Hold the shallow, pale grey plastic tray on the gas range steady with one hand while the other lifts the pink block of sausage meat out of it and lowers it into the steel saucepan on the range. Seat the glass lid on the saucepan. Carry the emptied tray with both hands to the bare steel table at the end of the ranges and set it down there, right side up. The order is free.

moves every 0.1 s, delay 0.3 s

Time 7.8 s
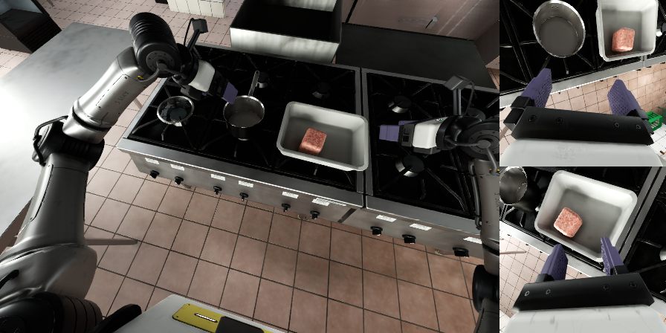C566 R599596323473573563595511529057e630601225 L482585345546583532580477445094e393586302

R510517508502509500500 L547524500500497505500
R510516509502510500495 L546524500501497505500
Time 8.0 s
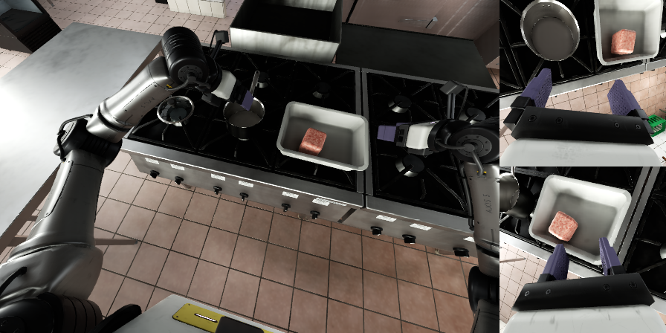C566 R601600325478572566597510522052e630603224 L493591345543584534582480446094e402588306

R510516509502510499500 L546524501501498504500
R509517508502510499500 L547524501501498504500
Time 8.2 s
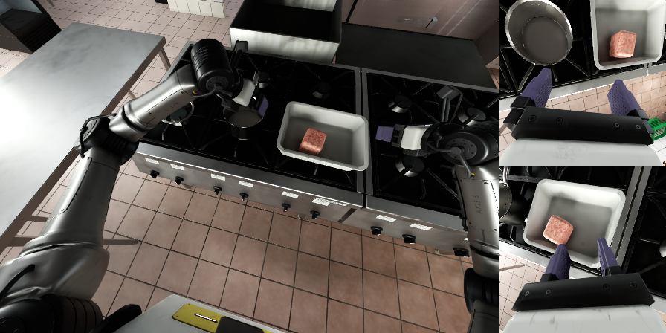C566 R603603327482571568598510515047e629605223 L503596345539585534583483447094e411590309

R510517508502510500500 L547524501501498504500
R510517509502509500500 L547524500501498504500
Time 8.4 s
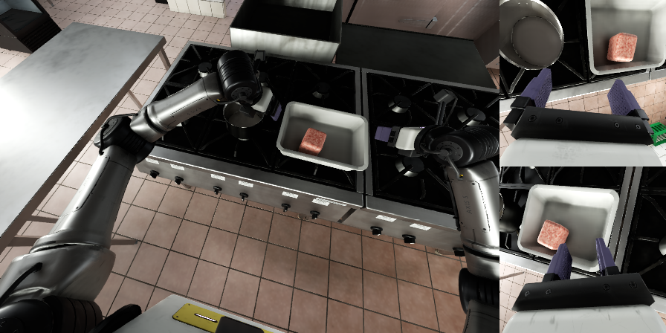C566 R605606329486570570599510510042e629606223 L510600345536586535585486449094e421591311

R510518509502509500500 L547524500501498504500
R511519510502510500497 L547524501500498503500
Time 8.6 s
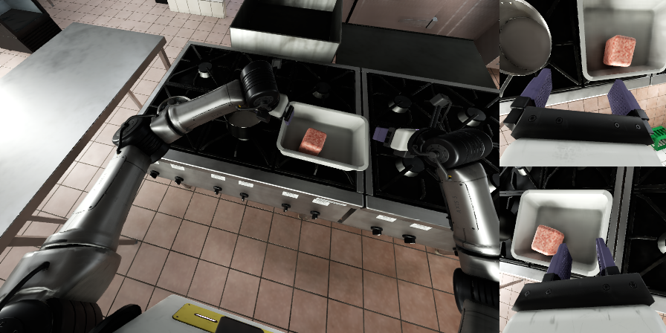C566 R607611331493569572600509501042e628608223 L523607346532588536586490450094e431592312

R512521510502510500500 L547524501500499503500
R511521510502509500500 L546524501501499503500
